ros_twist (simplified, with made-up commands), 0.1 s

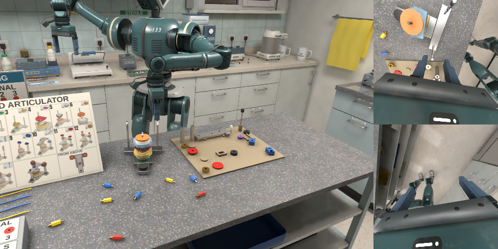R 376 -301 341, 0 0 -100, 0 -100 0, 110. L 512 269 169, 0 0 -100, -79 -62 1, 40. Base. Camera 1385 765 600, -84 -35 -43, -40 92 3

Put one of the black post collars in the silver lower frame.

right_twist: {linear: {x: 0.000, y: 0.000, z: 0.000}, angular: {x: 0.00, y: 0.00, z: 0.00}}
right_gripper: {position: 0.110}
left_twist: {linear: {x: -0.085, y: 0.227, z: -0.050}, angular: {x: -0.29, y: -0.30, z: 0.54}}
left_gripper: {position: 0.040}
cmd_vel: {linear: {x: -0.005, y: 0.000}, angular: {z: 0.00}}
